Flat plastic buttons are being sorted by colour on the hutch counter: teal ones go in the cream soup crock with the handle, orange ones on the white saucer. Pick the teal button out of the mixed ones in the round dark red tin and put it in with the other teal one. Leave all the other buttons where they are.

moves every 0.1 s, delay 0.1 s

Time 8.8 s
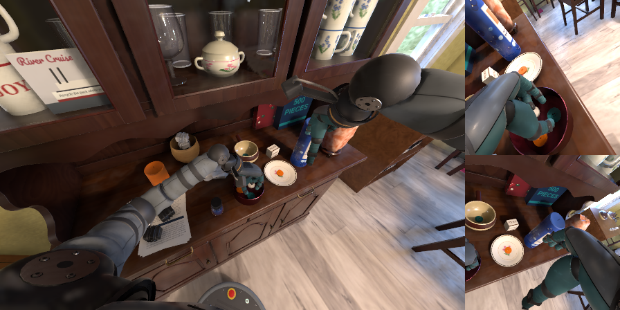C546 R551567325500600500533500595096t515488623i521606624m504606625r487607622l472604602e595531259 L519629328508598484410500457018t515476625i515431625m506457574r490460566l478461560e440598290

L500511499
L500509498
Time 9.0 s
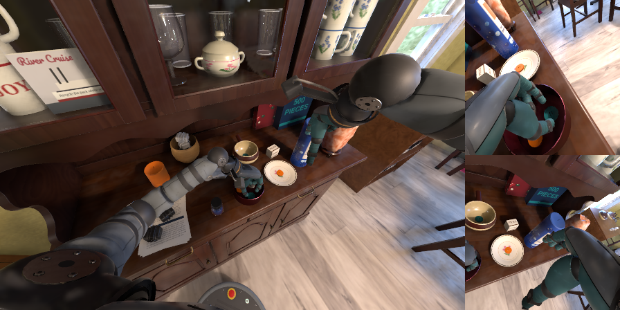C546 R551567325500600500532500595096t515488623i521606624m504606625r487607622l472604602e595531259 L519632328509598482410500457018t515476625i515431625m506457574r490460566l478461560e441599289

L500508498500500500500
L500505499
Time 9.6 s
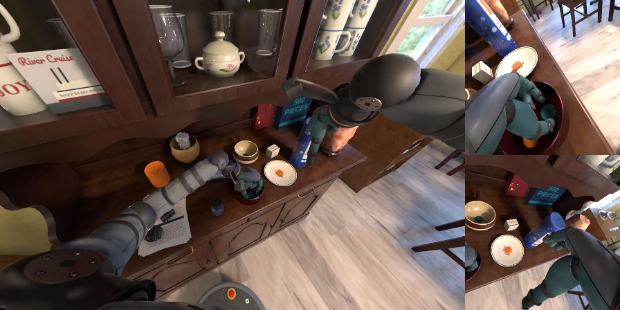C546 R552567325500600500533500595096t515488623i521606624m504606625r487607622l472604602e595531259 L520634328509598482410500457018t515477625i515431625m506457574r490460566l478461560e441599289

L499498499
Lt500499499
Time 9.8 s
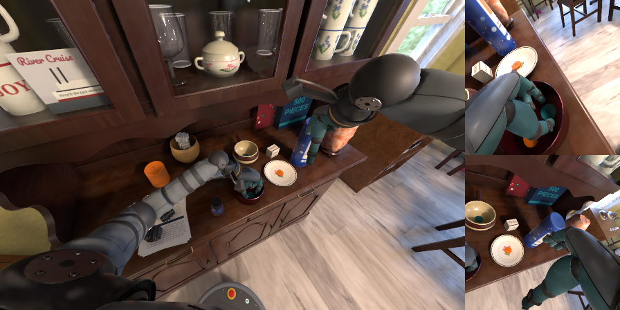C546 R552567325500600500532500595096t515488623i521606624m504606625r487607622l472604602e595531259 L519634328509598482410500457018t515477625i515431625m506457574r490460566l478461560e441599289

hold
Lt500500499
Lt500501500
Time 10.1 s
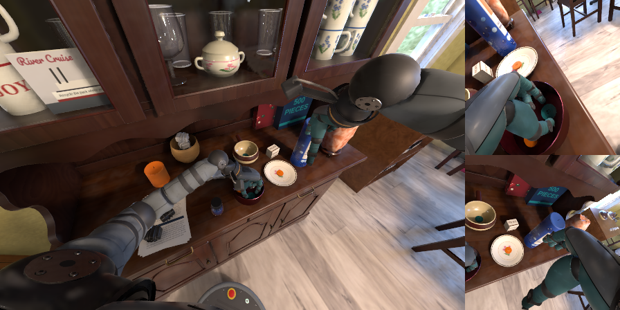C546 R551567325500600500532500595096t515488623i521606624m504606625r487607622l472604602e595531259 L519634328509598482410500457018t515476624i515431625m506457574r490460566l478461560e441599289

hold
L500499498
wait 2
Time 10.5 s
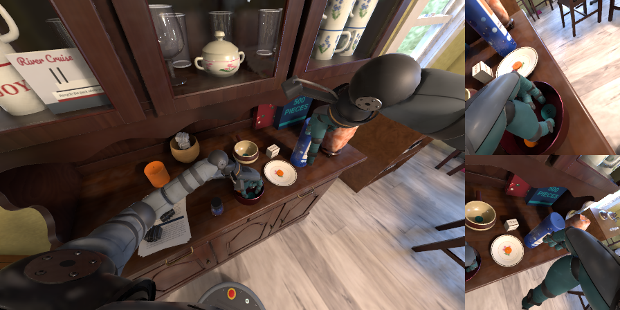C546 R551567325500600500532500595096t515488623i521606624m504606625r487607622l472604602e595531259 L519634328509598482410500457018t515477624i515431625m506457574r490460566l478461560e440599289

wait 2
L500499499t500498501i500503500
Lt500496501i500505500
Lt500496500
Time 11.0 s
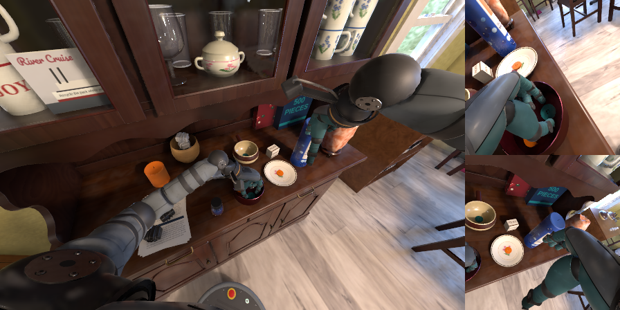C546 R551567325500600500532500595096t515488623i521606624m504606625r487607622l472604602e595531259 L519634328509598482410500457017t515476624i515432626m506457574r490460566l478461560e440599289

Lt500494500i500505500
Lt500494500i500505500
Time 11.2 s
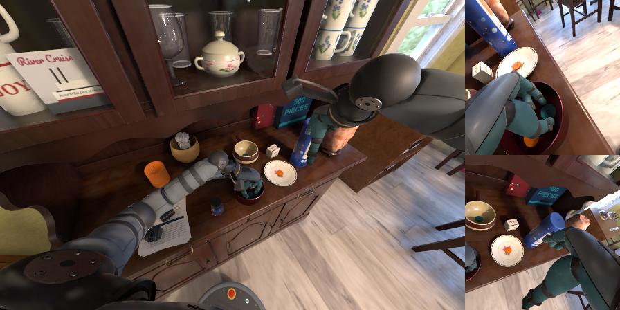C546 R551567325500600500532500595096t515488623i521606624m504606625r487607622l472604602e595531259 L519634328509598482410500457012t515473625i516435626m506457574r490460566l478461560e440599289

Li500505500
Lt500494500i501506500
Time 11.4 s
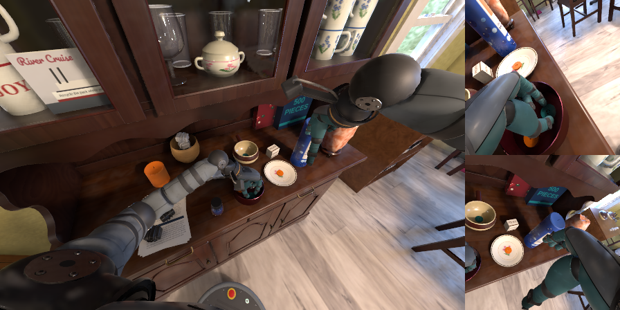C546 R551567325500600500532500595096t515488623i521606624m504606625r487607622l472604602e595531259 L519634328509598482410500457008t515470625i516437626m506457574r490460566l478461560e441599289

Lt500494500i501506500
Lt500494500i501506500
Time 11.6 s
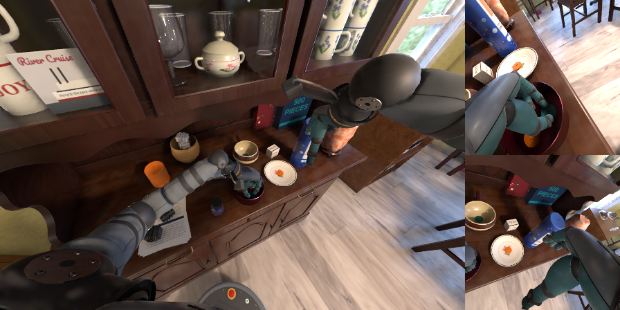C546 R552567325500600500532500595096t515488623i521606624m504606625r487607622l472604602e595531259 L519633328509598482410500457004t515467625i516441626m506457574r490460566l478461560e441599289

Lt500497499i500503499
Lt500493497i501507497m500500499r500500499l501500499
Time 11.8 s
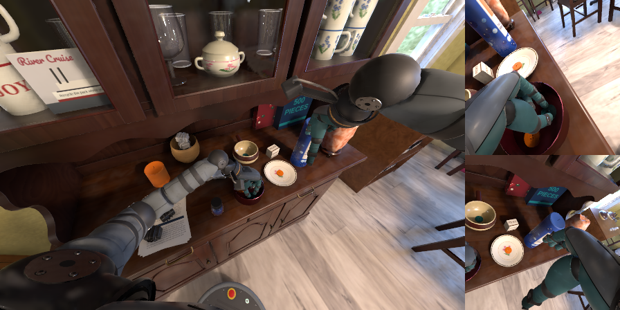C546 R552567325500600500532500595096t515488623i521606624m504606625r487607622l472604602e595531259 L519633328509598482410500457003t515467626i516442627m506457574r490460566l478461560e441599289

Lt500491497i501509497m500500497r500500497l501500497
Li501509497
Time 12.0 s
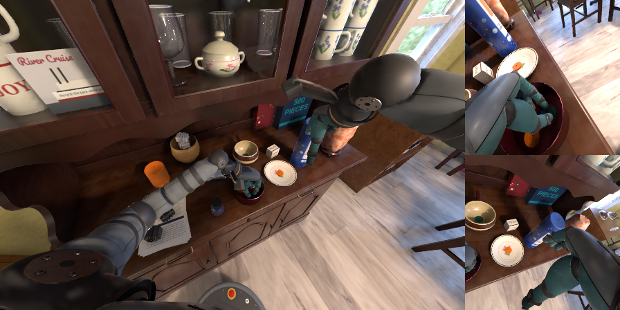C546 R552567325500600500532500595096t515488623i521606624m504606625r487607622l472604602e595531259 L519633328509598482410500457003t515467625i516441626m506457574r490460566l479461559e441599289

L499500498m500500497r500500497
Lm500500497r500500497l501500498
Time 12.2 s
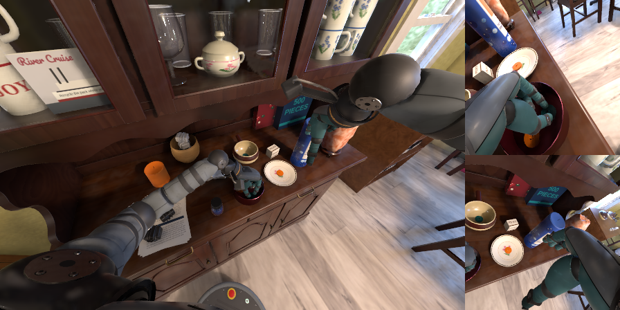C546 R551567325500600500532500595096t515488623i521606624m504606625r487607622l472604602e595531259 L519633328509598482410500457003t515467625i516442626m506457572r490460563l479461557e440599289

hold
Lm500500497r500500497l500500498
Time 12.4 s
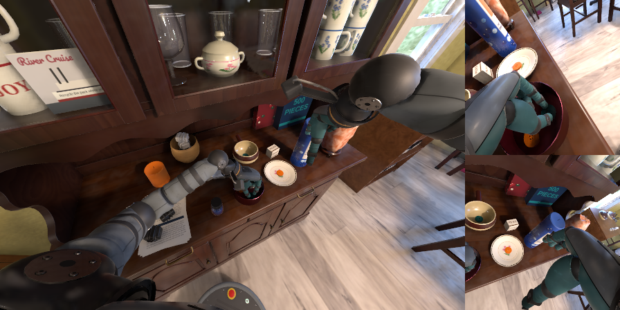C546 R551567325500600500532500595096t515488623i521606624m504606625r487607622l472604602e595531259 L519633328509598482410500457003t515467625i516442626m506456570r490460562l479461556e440599289

L499500499500499500500m500500497r500500497l500500498
L499499499500496501500
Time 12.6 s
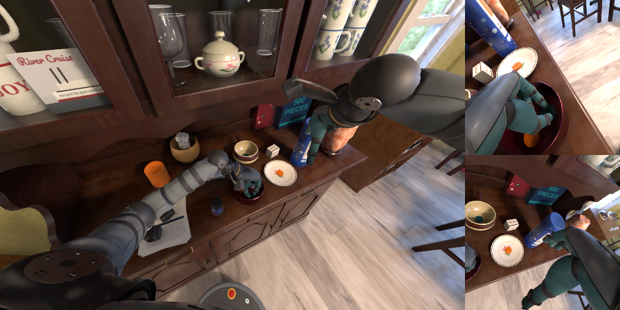C546 R551567325500600500532500595096t515488623i521606624m504606625r487607622l472604602e595531259 L519633328509598482410500456003t515467625i516442626m506456568r490460560l479461555e440599289

L499498500501492501500m500500497r500499498l500499498
L497496501502489501500
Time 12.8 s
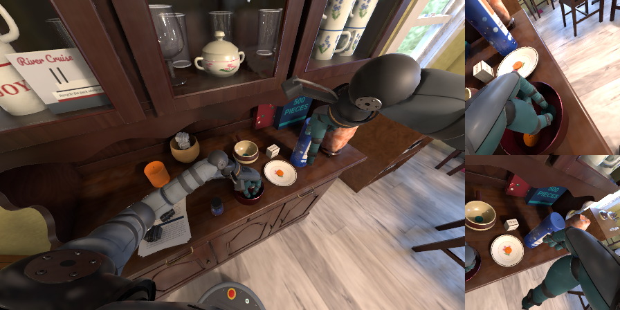C546 R551567325500600500532500595096t515488623i521606624m504606625r487607622l472604602e595531259 L519633328509598482412499453003t515467625i516442626m506456567r490460559l479461554e440600288

L495495503502486501500
L494496504501484502500m500499499r500498499l500499499
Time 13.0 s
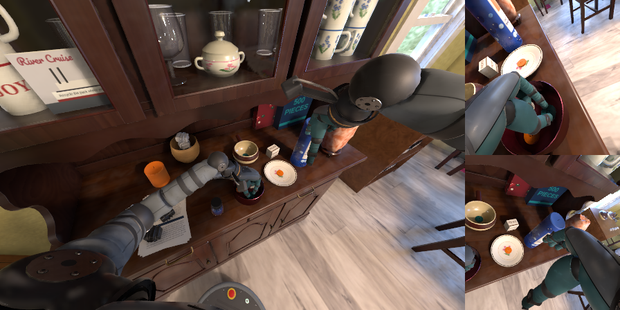C546 R551567325500600500532500595096t515488623i521606624m504606625r487607622l472604602e595531259 L518632328509598485417499445003t515467625i516442626m506456565r490459558l478460553e439600287

L494496504502483502500
L493497504502483502500
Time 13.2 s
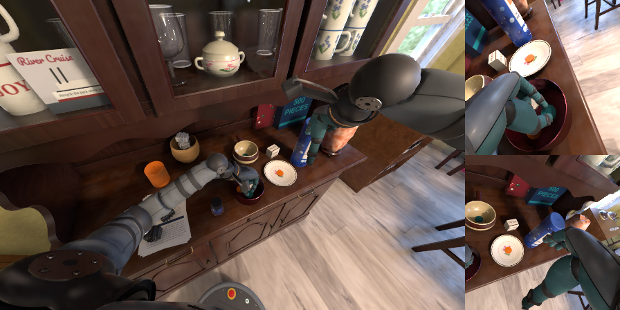C546 R551567325500600500532500595096t515488623i521606624m504606625r487607622l472604602e595531259 L517632330510599487425499434004t515467625i516442626m506456565r490459558l478459552e439601286

L493498504502482502500
L493499504502482503500
